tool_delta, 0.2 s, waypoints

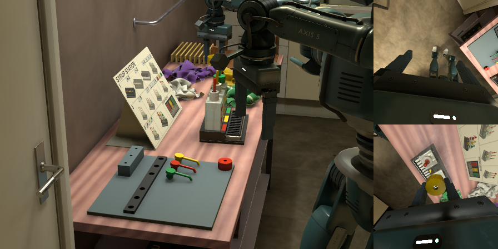R 96 602 2024, 0 100 0, -90 0 44, 42. L 129 445 1077, 0 100 0, -33 0 95, 110. Base. Camera 884, 0 39 92, 100 0 0

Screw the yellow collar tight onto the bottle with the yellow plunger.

R466503514500499484490 L500500501 B500500500
